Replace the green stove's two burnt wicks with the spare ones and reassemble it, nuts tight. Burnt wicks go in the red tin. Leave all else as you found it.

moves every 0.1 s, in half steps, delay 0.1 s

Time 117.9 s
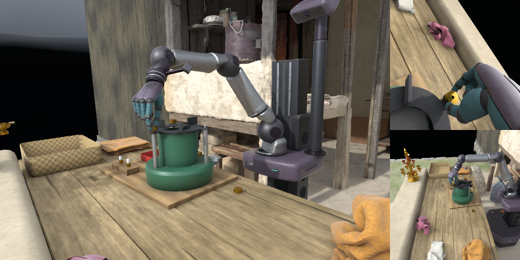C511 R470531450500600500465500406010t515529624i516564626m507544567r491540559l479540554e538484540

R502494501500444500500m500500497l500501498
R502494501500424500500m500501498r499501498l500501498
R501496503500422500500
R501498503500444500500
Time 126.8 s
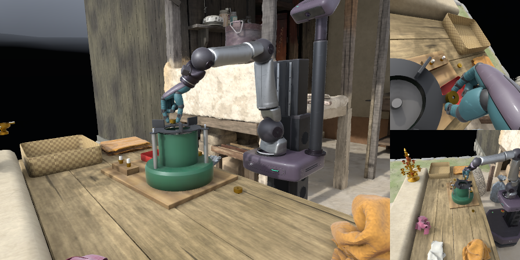C511 R482532489500600500405500531010t516529625i516564626m506544573r490540565l478539559e575471542

R502500501t501517494i503480493m500500497l501500497
Rt501517495m500500497r500500497
R502498501500494500500m500500497r500500497l501501498
R502498501500462500500m500500497l501501498
R504500502499426497500m500500497r500500497l500500498
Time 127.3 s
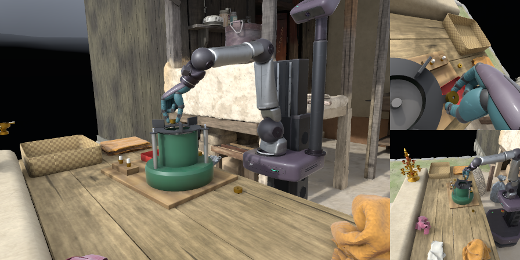C511 R481533489500600501403500525010t515529624i516564626m506544569r490540561l479540555e576470543

R504500502499406497500m500500497l500500498
R504500502500404500500m500500497r500501497l500500498
R504500502499406502500
R501500503499408502500m500500497r500501498l500501498
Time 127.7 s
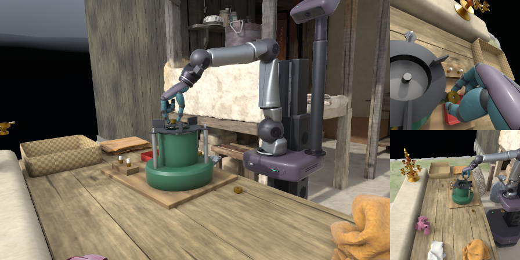C511 R482532489501600501405501469009t515530624i515564626m506544565r490541558l479540553e582470545

R501500503498406499500
R501500503498400499500
R501500503498404499500m500501499r500501499l500501499e446504512
R501500503497432501500
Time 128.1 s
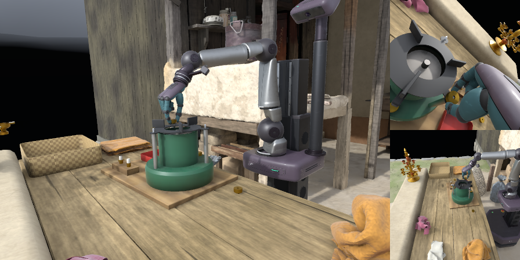C511 R482532489500600501438501422010t515529624i516564626m506544563r490542557l478541551e577470546

hold
hold
R502500501
hold
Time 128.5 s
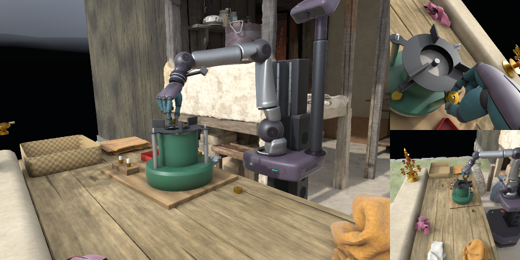C511 R482532489500600500450500414011t516528624i515564626m506545562r490542556l478542551e574470547

Rt501512497i502487496
R502498501t500503499i500496499
Rt500499500i500501500
Rt500497500i500503500
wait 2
R499498502i500501500m500499502r500499501l500499501
R489498499m500499506r500497503
R480498495m500500507r500499506l501498505
R468498489r500500505l501499504
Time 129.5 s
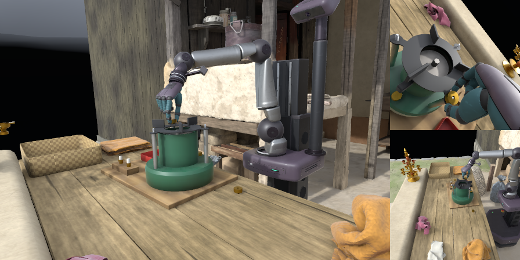C511 R481532489500600500450500414016t516525625i515568626m506544566r490540558l478541552e572471547

R468498494t498503500m500501503
R492498523500500500500t498506499m500500502r500500502l500500502
R523498546t499509499r500500502
R534498536l500500502
